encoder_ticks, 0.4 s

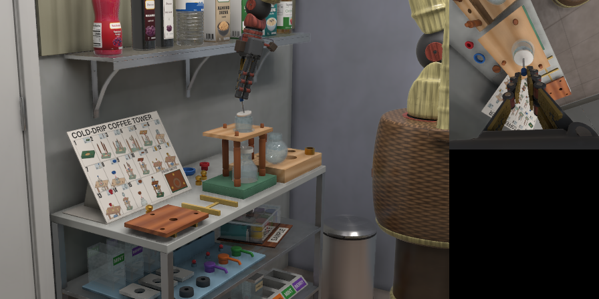R joints 1 17 21 95 17 41 -67, 642 38 326, 13 19 -97, -80 60 0, 12. Torso joints 275. Base. Camera -282 1963 657, 44 -87 -24, -89 -45 0
2065,2245,2282,3125,2240,2512,1289,12,275,0,0,2048

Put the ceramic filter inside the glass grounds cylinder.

2064,2260,2297,3125,2251,2483,1275,8,275,0,0,2048
